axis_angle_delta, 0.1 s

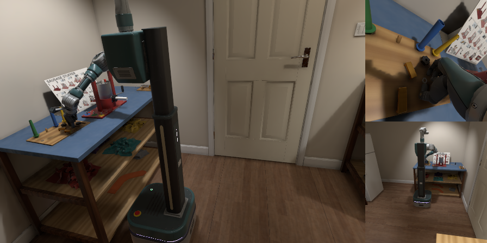R 562 -6 767, -1 0 -100, 87 -50 0, 15, tips 17 26 107, 17 68 108, 6 44 74, -10 40 66, -21 39 60. Base. Camera -514 967 1349, 29 -86 -43, -96 -29 -7

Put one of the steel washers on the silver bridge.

position: -0.1 0.0 -0.3; rotation: 0.21 -0.83 0.51 0.1; thumb: 0.0 0.0 -0.1; index: 0.0 0.0 0.0; middle: 0.0 0.0 0.0; ring: 0.1 0.0 0.0; little: -0.1 0.0 0.0
base: 0.0 0.0 0.0
